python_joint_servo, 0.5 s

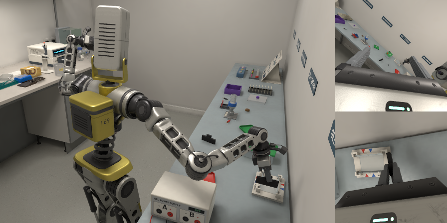R joints -21 62 39 89 -133 89 47, 311 -667 121, 15 -34 -93, -92 -39 0, 11. L joints 29 62 40 100 -55 89 4, 351 382 526, 58 -81 -7, -72 -55 43, 110. Torso joints 468. Base. Camera -698 -899 833, 72 56 -41, 63 -78 3
right.servo_j([-0.360, 1.077, 0.682, 1.561, -2.329, 1.555, 0.818])
right.gripper.move(0.011)
left.servo_j([0.514, 1.090, 0.693, 1.739, -0.967, 1.552, 0.073])
left.gripper.move(0.110)
torso.move(0.468)
base.move(0.000, 0.000, 0.000)

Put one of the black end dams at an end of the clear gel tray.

right.servo_j([-0.104, 1.151, 0.322, 1.386, -2.336, 1.482, 1.006])
right.gripper.move(0.001)
left.servo_j([0.514, 1.091, 0.692, 1.737, -0.966, 1.552, 0.072])
